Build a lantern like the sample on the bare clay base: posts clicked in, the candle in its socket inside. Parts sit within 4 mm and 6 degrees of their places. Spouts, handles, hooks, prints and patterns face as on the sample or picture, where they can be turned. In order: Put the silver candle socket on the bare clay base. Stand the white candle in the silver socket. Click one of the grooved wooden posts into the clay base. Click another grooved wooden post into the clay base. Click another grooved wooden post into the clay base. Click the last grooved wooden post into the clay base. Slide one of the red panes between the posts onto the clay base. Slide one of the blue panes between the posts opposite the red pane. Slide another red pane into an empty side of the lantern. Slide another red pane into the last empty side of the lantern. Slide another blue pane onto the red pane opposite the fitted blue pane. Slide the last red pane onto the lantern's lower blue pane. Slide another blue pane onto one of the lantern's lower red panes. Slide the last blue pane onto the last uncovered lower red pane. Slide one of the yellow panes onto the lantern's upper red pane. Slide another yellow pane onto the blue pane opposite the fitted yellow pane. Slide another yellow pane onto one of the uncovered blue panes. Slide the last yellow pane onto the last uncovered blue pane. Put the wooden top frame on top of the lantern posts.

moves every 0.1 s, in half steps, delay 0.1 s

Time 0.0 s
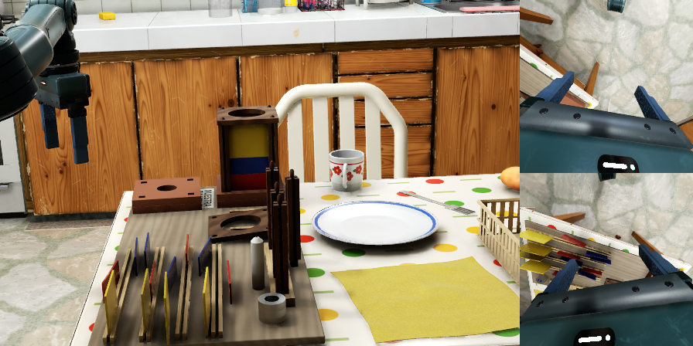C517 R420577557501600501443500582110e419534483 L370572628500600501443499582110e304530663

hold
R500496500 L500496500
R500482500e500482500 L500482500e500482500
R500466500e500464500 L500464500e500464500
R500452500e500454500 L500452500e500454500
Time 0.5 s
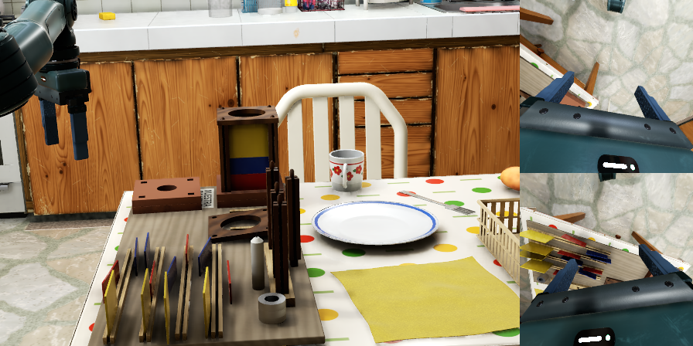C517 R421574557500600501443500582110e419533483 L370569628500600500443499582110e304529663

R500446500e499452502 L500446500e501452498
R500448500e499454502 L500450500e501454498
R500456500e500458500 L500456500e500458500
R500462500e500460500 L500462500e500460500
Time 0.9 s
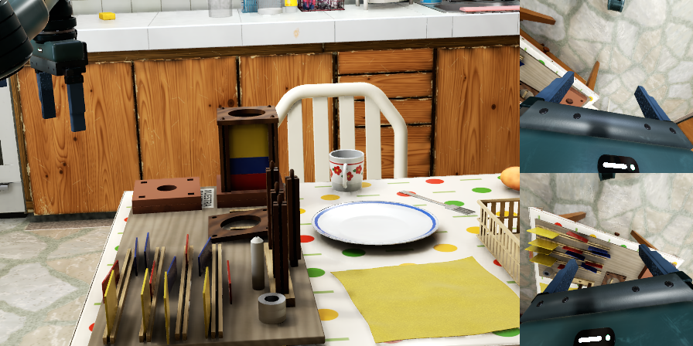C517 R420563557501600501443500582110e419523483 L370559628500600501443499582110e304519663

R500462500e500460500 L500462500e500460500
R500468500e501462498 L500470500e499464502
R500482500e502474499 L500484500e499474502
R500498500 Le499490502
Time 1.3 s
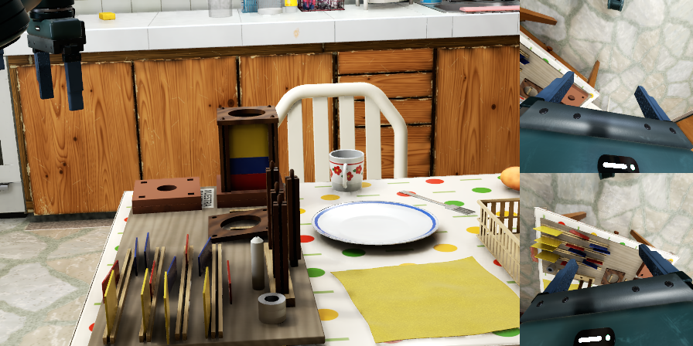C517 R421556557501600501443500582110e419515483 L370551628500600501443499582110e304510663

L500500500
hold
hold
hold
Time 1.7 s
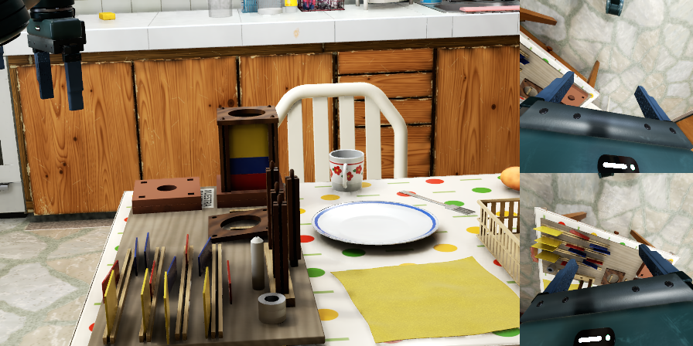C517 R421556557500600501443500582110e419514483 L370551628500600501443499582110e304509663

B503502497
B508506491
B516512482
B523517474
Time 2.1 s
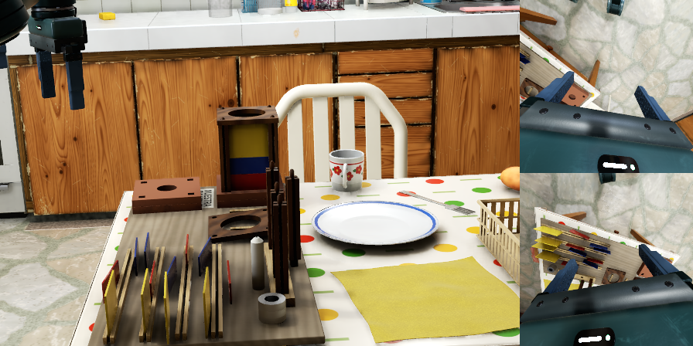C517 R422556558501600501445500583110e419514483 L372551629500600501444499583110e306509665

B530522466
B535525460
B540528455
B544531451
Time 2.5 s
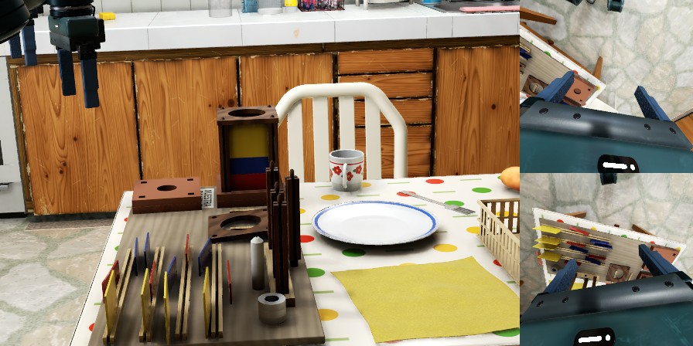C517 R429556561501600501454500589110e418514486 L387551637500600501453499588110e323509678

B547533447
B550535444
B551535444
B550534444
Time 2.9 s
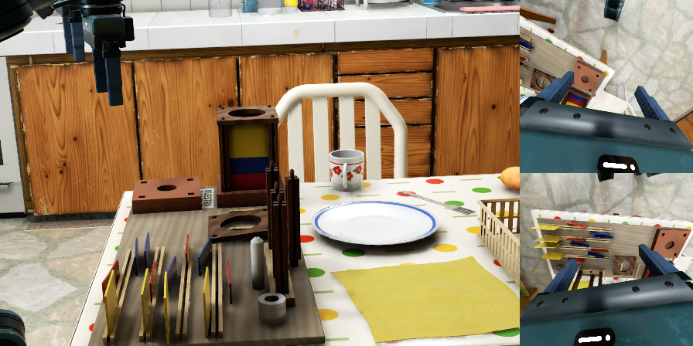C517 R440556564501600501468500595110e418514492 L411551645500600501468499595110e353509696

B548533446
B545532449
B542530453
B537526458
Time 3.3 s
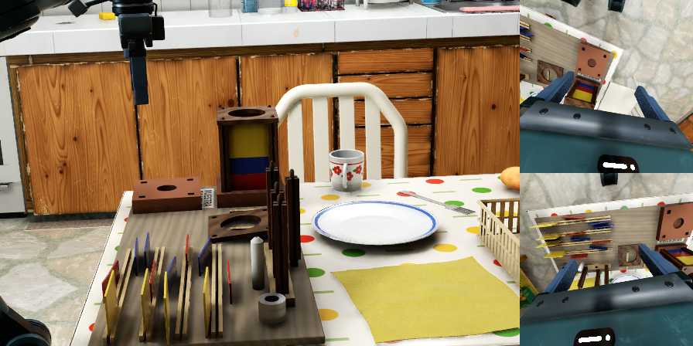C517 R451556565501600501483500599110e418514497 L435551650500600501483499599110e387509709

B532523464
B526519471
B519514478
B511508486
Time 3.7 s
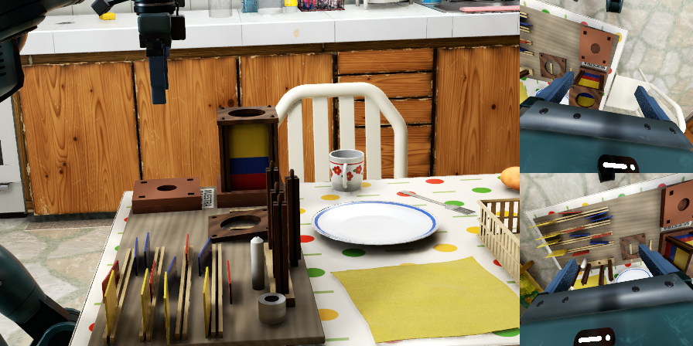C517 R459556565501600500493500600110e419514501 L452551651500600501493499600110e411509715

B504503494
hold
hold
hold
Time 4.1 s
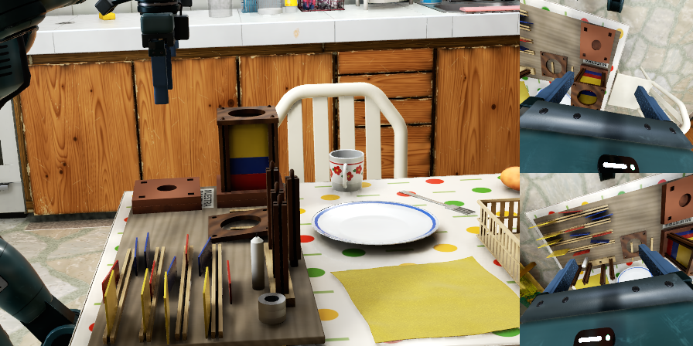C517 R460556564501600500495500600110e419513502 L454551651500600501495499600110e417509716

hold
E500501
E500512
E500526
E500532
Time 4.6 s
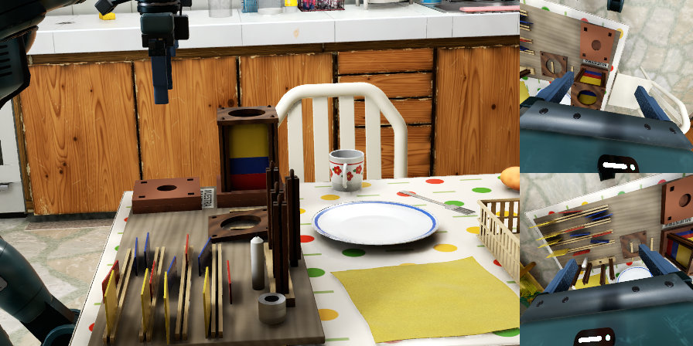C517 R460556564501600500495500600110e419513502 L454551651500600501495499600110e416509716

hold
hold
hold
hold
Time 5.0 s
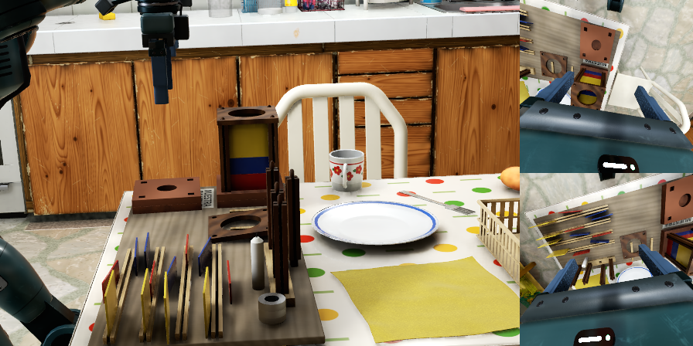C517 R460556564501600500495500600110e419513502 L454551651500600501495499600110e416509716

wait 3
R522500496 L514514496
R548502494 L533530493
R586510488 L563556487
R607518484499502502500 L587574483
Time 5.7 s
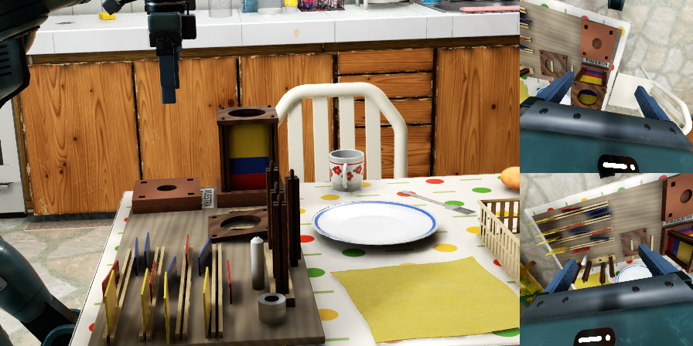C517 R464556564501600500495500600110e421514503 L457554650500600501495499600110e418510714

R593520486 L595576483499502498500
R564518491 L587564485
R530508496 L559544489
R510502497 L531526494
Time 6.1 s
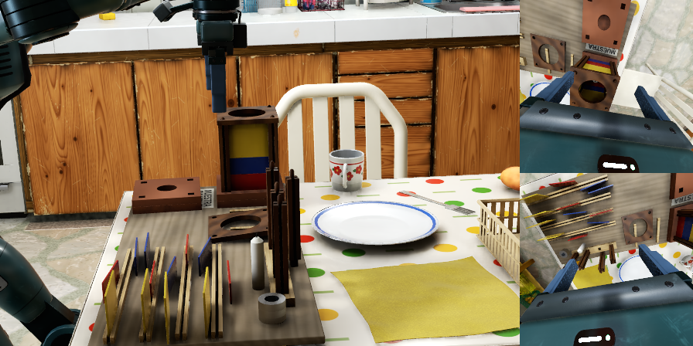C517 R483560561499600500496500600110e428516511 L475569647500600500495500600110e427518705

L512512499
L504506499
hold
hold
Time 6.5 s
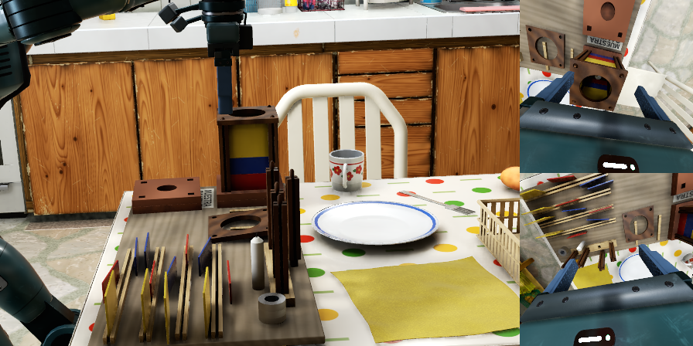C517 R484560561500600500496500600110e428516512 L479573646500600500496500600110e429520703

hold
R500498492500510500460 L497486519500498500500
R499500480501524502460e489494489 L493472543498494501500e478482533
R494500462501544502460 L487462578498490499500
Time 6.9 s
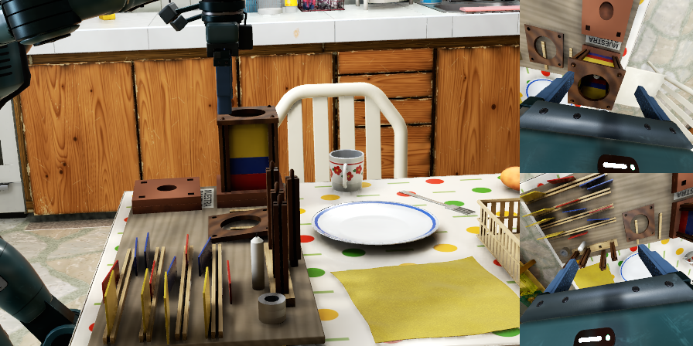C517 R484560559499600500501500600104e428516511 L479571648501600500494500600110e428520704

R494498448501560504460 L480460605500488500500
R494500439503568503464 L476460622500484500500
R497500435503572503500 L478464628500484500500
R499500434503572505500 L478478630501484502500
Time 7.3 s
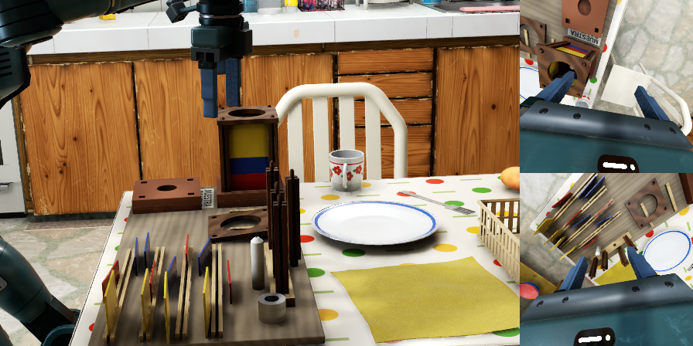C517 R483560548498600502543499590068e424516506 L475563671501600499485501599110e418517718

R502500435503572505500 L478492628502484501500e435506559
R504502437503572503500 L477500624502484499500
R506502436505572503500 L479500615500486500500
R508516438505572503500e477508477 L485502591501490502500
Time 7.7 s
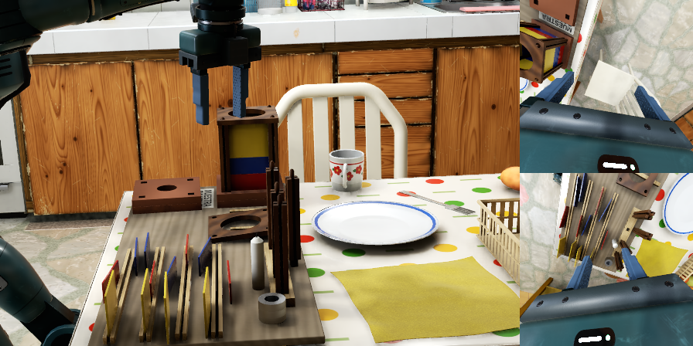C517 R483560534497600507583499555054e419518499 L470561698501600500473501596110e404519731

R513538439505572503500e480512478 L491504558502492501500
R519568439504572501500 L495504526
R523596438504572499500
R528610441504572499500
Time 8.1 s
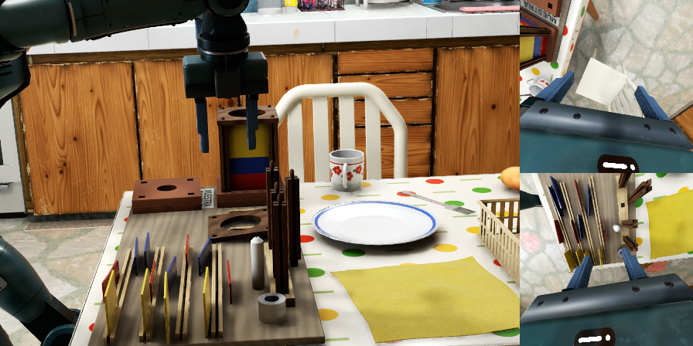C517 R486571521501599512600499505054e414521495 L469561709501600500469500595110e398521735

R532612442506572498500 L502500499
R540610446506570498500
R543608451503568497500
R540602463503558497500
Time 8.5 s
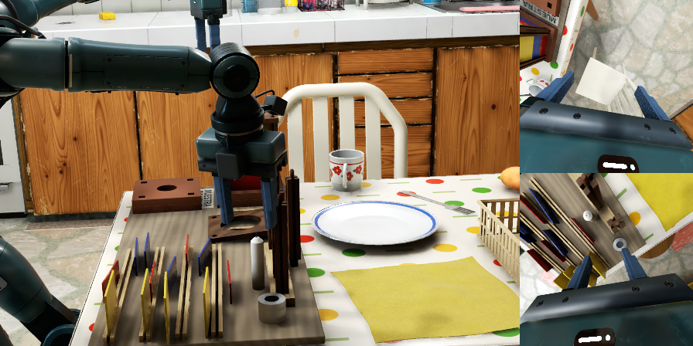C517 R493594509508599514589499454054e414530493 L469561709501600501469500595110e398521735

R531588475503542497500
R517564487501522498500e516520514
R508540498499508498500
R502520501
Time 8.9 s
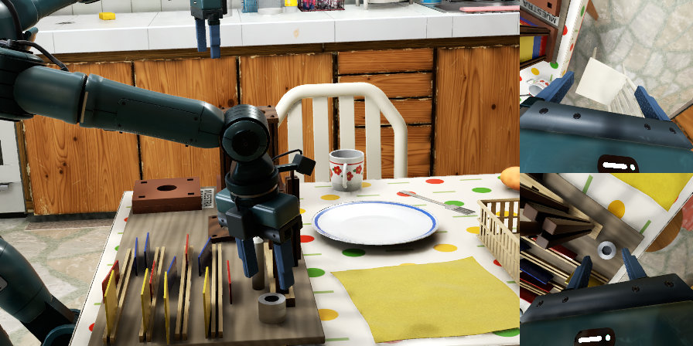C517 R498611504512598513574499433054e419538497 L469561709501600501469500595110e398521735

R501510502
hold
hold
hold
R501520502
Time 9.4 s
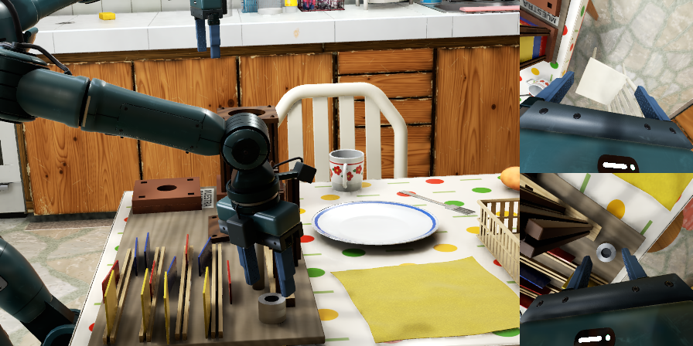C517 R499613504513598513574499433054e420539498 L469561709501600500469500595110e398521735

R501538504498498501500
R501536504
R502522501500500500460
R502510501500500500460
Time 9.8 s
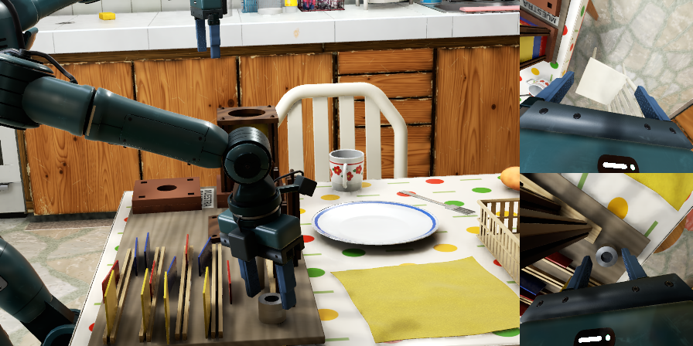C517 R499619505512599512575499433054e421541499 L469561709501600501469500595110e398521735

R500504500500500500460
R500500500500500500460
hold
hold
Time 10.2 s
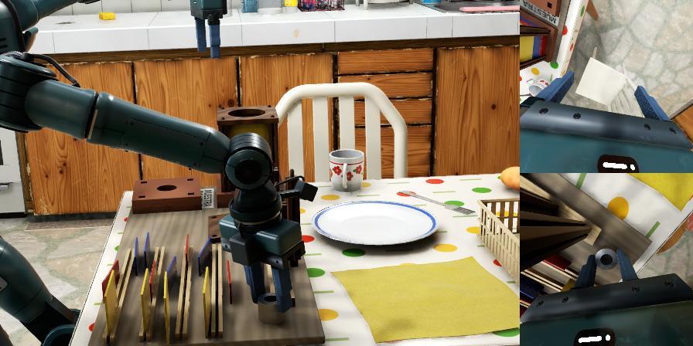C517 R499620505512598512574499433037e421542499 L469561709501600501469500595110e398521735

R500496500
R500480500
R500458500
R495438503
R486430510
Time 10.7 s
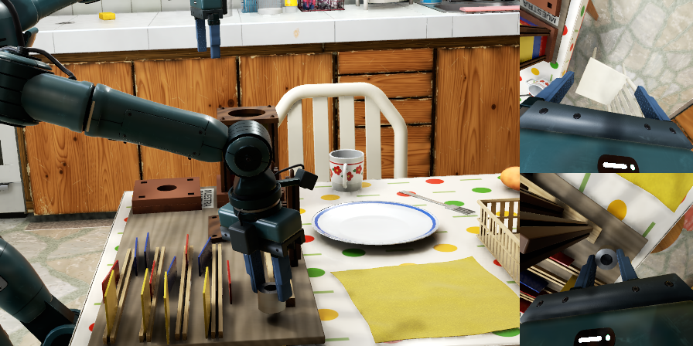C517 R499614505513598512574499433037e420540498 L469561709501600501469500595110e398521735

R462430527
R435438550
R416460574
R411484592
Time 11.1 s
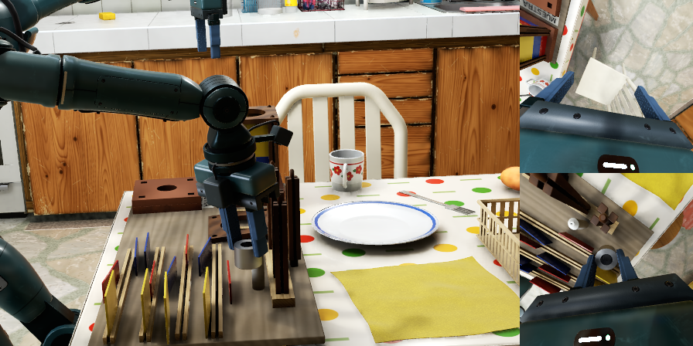C517 R489600513513598512574498433037e412533491 L469561709501600500469500595110e398521735

R414498605502498501500
R422502612e485494491
R429502616501498502500e508486506
R437500620501498502500
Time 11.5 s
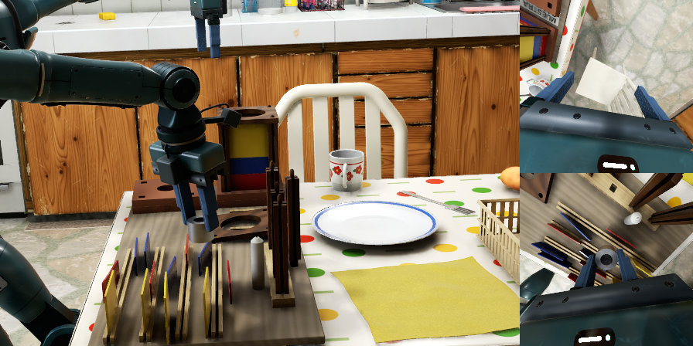C517 R472599535513598512575498434037e404531486 L469561708501600501469500595110e398521735

R443500623
R450500625
R455502628502498499500
R460500629
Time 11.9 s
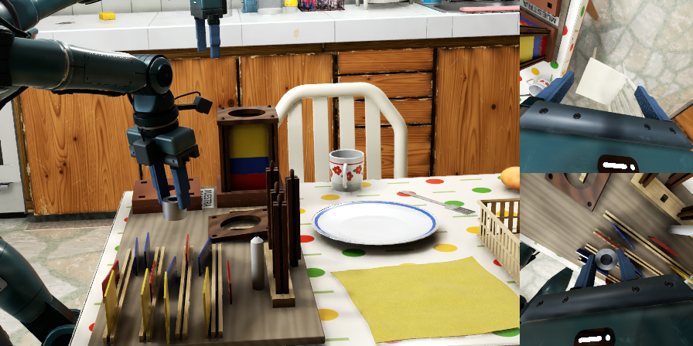C517 R461600561513598512576499434037e412529492 L469561708501600501469500595110e399521735

R466500629e580488582
R470500630501498502500e578484593
R474500629
R477500630
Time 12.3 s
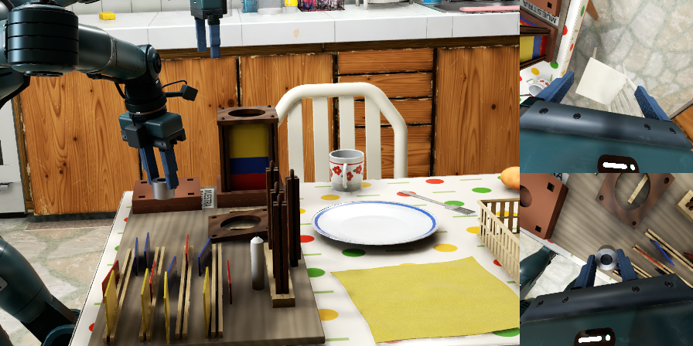C517 R454600589512598513577499436037e429527509 L469561709501600501469500595110e398521735

R479498632
R483500631502498499500
R487504632e533502626
R489510629
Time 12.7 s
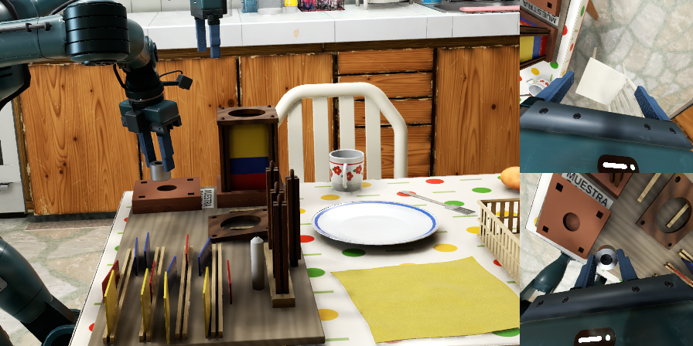C517 R450600617512598514577500436037e441527534 L469561709501600501469500595110e399521735

R492522610
R494534580
R499540544
R500540516
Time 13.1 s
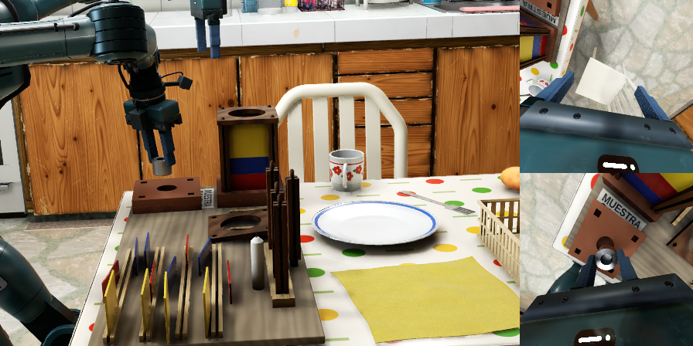C517 R448605638511598514577500436037e444531557 L469561709501600501469500595110e398521735

R501530502
R501518498500498500500
hold
hold
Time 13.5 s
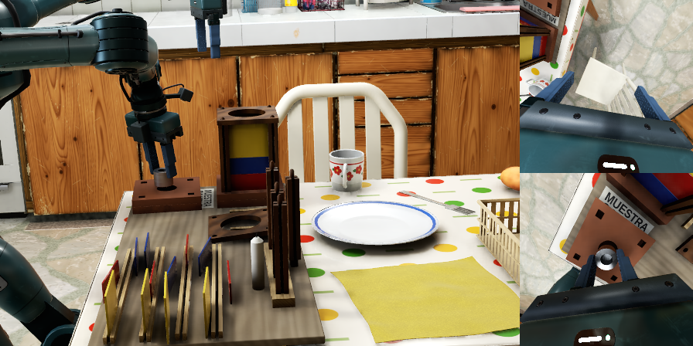C517 R448611639511598514578500437037e444535560 L469561709501600501469500595110e398521735

R500500500
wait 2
R505500503499502498500
R509502504
R507506502
R502508501
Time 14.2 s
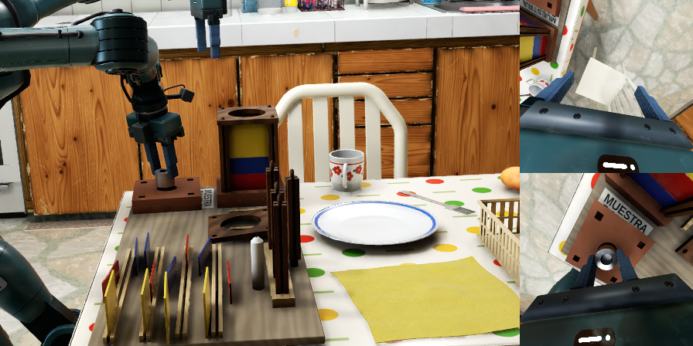C517 R449611639512598514577499436037e444535560 L469561709501600500469500595110e398521735

R500510500
R500510500
R500512500
R500512500
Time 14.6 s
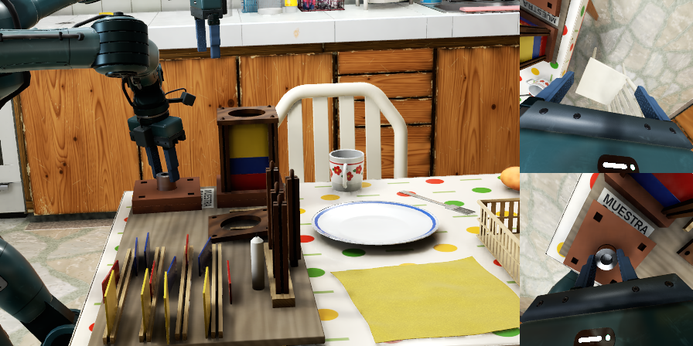C517 R449613639512598514577499436037e444536561 L469561709501600500469500595110e398521735

R500512500
R500510500
R500510500
R500510500
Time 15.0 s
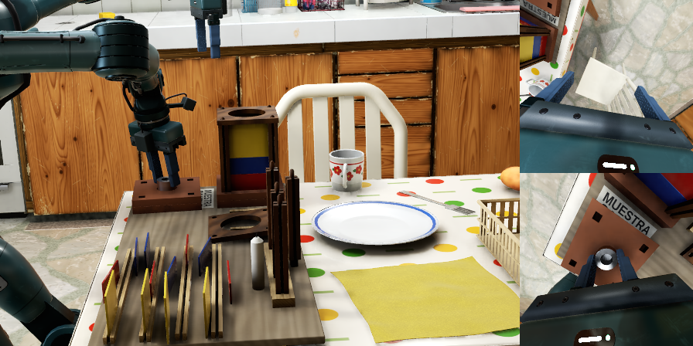C517 R449616640512598514577499436037e444538561 L469561709501600500469500595110e398521735

R500514500
R500500500
hold
hold
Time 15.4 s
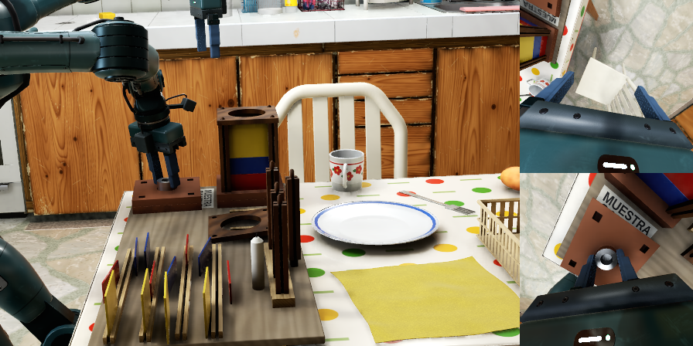C517 R449616640512598514577499436037e444538561 L469561708501600501469500595110e398521735

hold
hold
hold
R499500498500500500512
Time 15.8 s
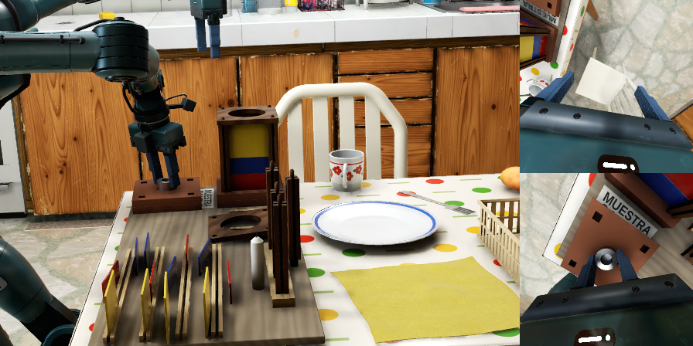C517 R449616640512598514577499436037e444538561 L469561709501600500469500595110e398521735

hold
hold
hold
R500492500
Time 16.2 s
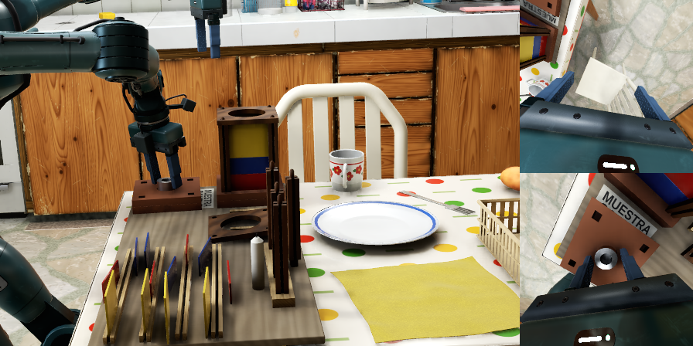C517 R449616639512598514577499436049e444538561 L469561709501600500469500595110e398521735

R500474500
R502454493500502500484
R507440480500506500500
R519434456500510500500
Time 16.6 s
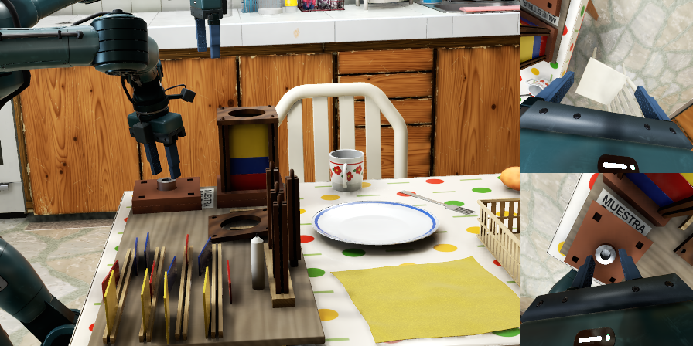C517 R450609638513598514576499435040e444535560 L469561709501600500469500595110e398521735

R531442421500516500500
R541458398500522500500
R546480386500526500500
R550494383500526500500
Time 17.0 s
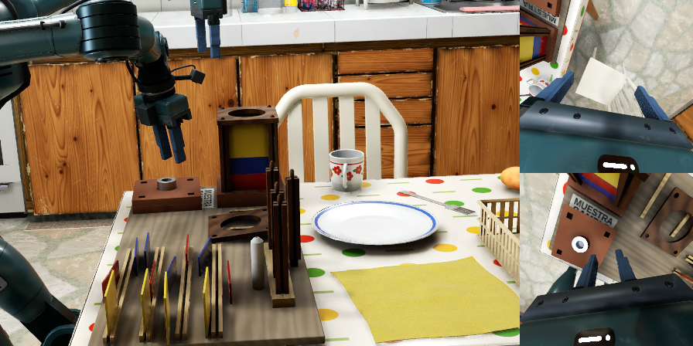C517 R457598621515598512567499426033e443528544 L469561709501600500469500595110e398521735

R549500381501526502500e471492404
R547502382499526502500
R547500382498526501500
R547500382500526500500
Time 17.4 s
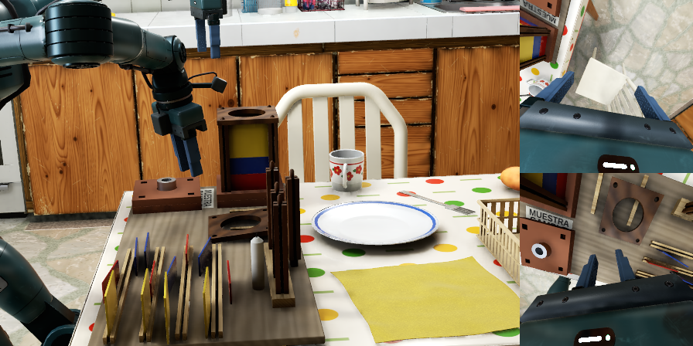C517 R467598596516598509552500415033e437527523 L469561709501600500469500595110e398521735

R549500381500526500500
R547502382500526500500
R548502384498526501500e458502445
R547500382498526501500e461502453
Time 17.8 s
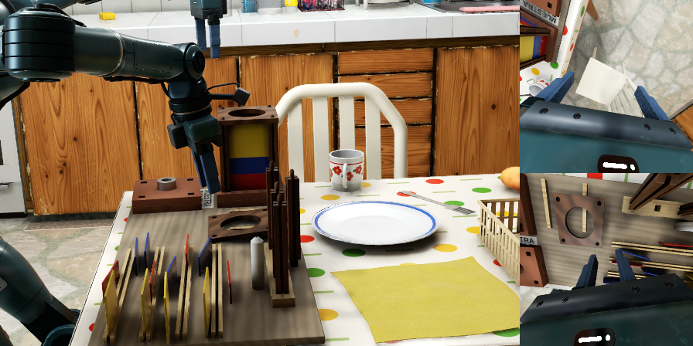C517 R477598570517598507535500406033e428528507 L469561709501600500469500595110e398521735

R549498381500526500500e462502458
R548500384500526500500e468504467
R546500386499524498500
R541500396498522499500
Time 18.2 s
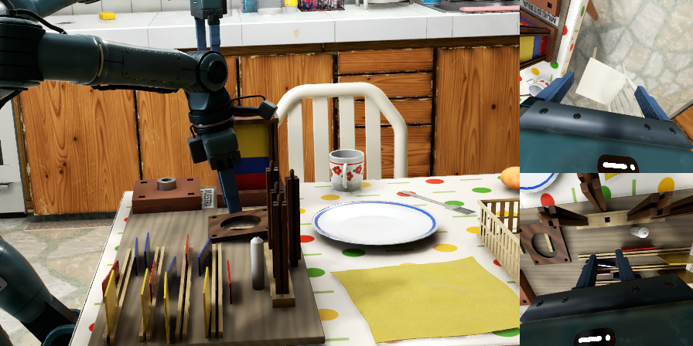C517 R487598545518598503516500401033e420529499 L469561709501600500469500595110e398521735

R532500419498518501500
R520504451500512500500
R509510479
R503514495
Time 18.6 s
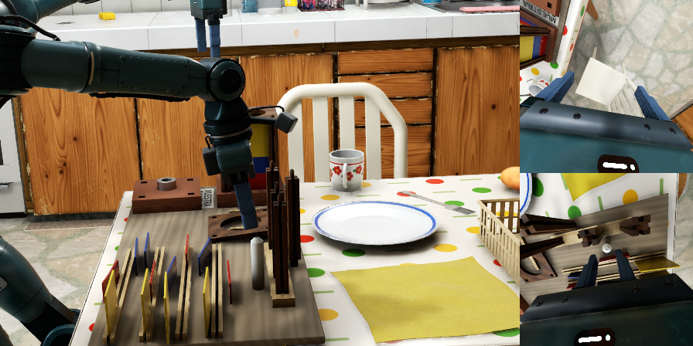C517 R493599530518598501505500400033e417530496 L469561709501600500469500595110e398521735

R502514499
R500510500
hold
hold
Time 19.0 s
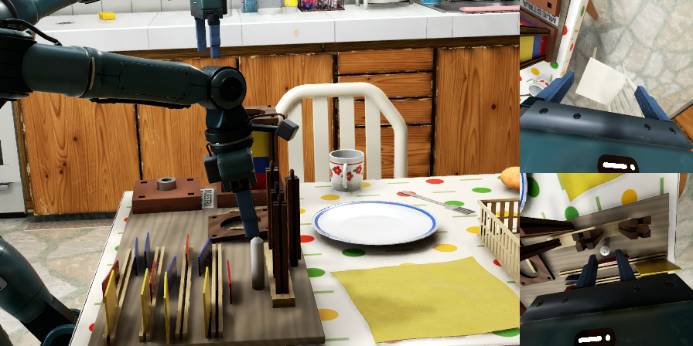C517 R493601530518598501505500400033e418531496 L469561709501600501469500595110e398521735

hold
R505516503
R507532504498500501500
R509544504
R509544504
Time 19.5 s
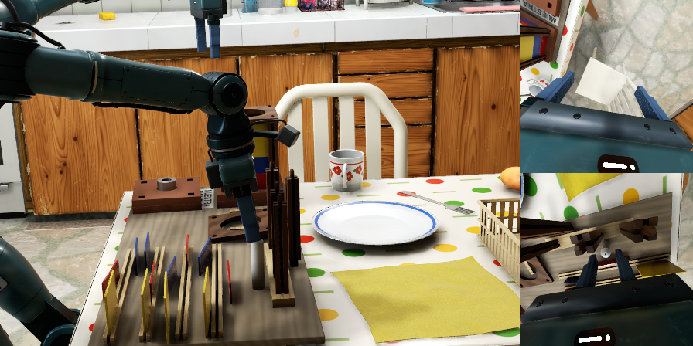C517 R494605530518598500505500400033e419533497 L469561709501600501469500595110e398521735

R506532500
R502516499500500500467
hold
hold
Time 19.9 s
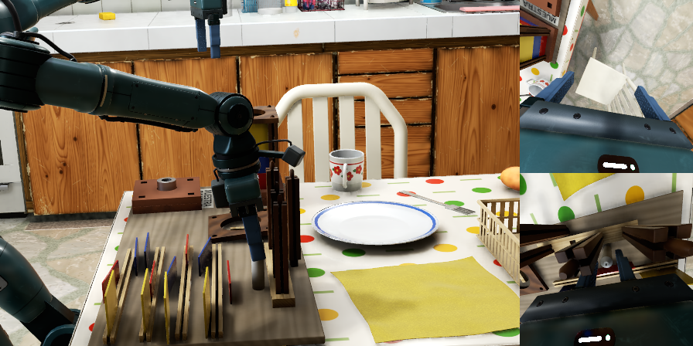C517 R495611531518598500505499400033e421535499 L469561709501600501469500595110e398521735

hold
hold
hold
R502498499
R502488499
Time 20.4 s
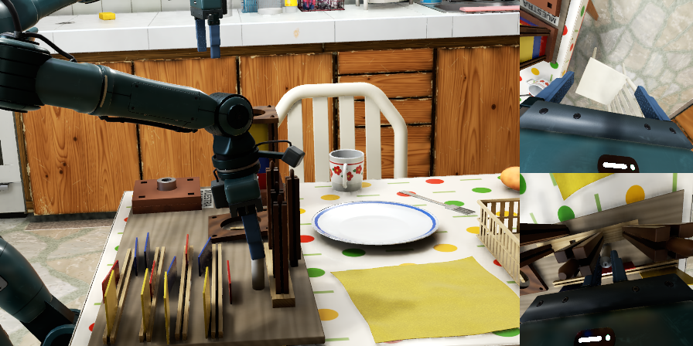C517 R495611531518598500505499400017e421536499 L469561709501600501469500595110e398521735

R501476502
R498464501
R499460502
R493458514e498478499
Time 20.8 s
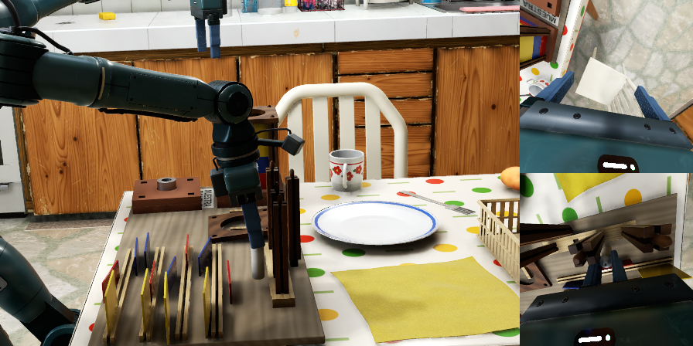C517 R495606531518598500505499400017e420534498 L469561709501600500469500595110e398521735

R486460533e501478502
R474460565500498500500e506476509
R461464593
R453476610
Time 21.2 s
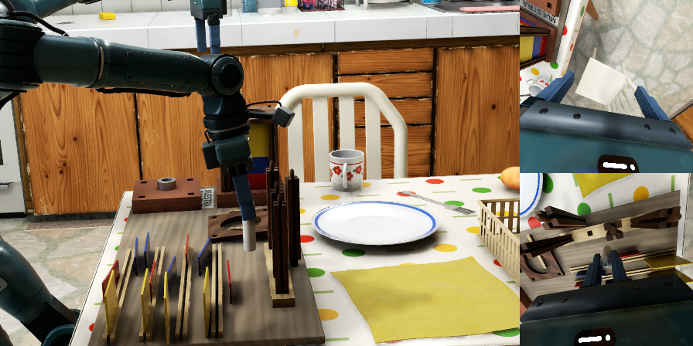C517 R491597541519598500505499400017e420529498 L469561709501600501469500595110e398521735

R450492615501498502500
R451500619
R451502619e540488551
R451500619500498500500e543488561
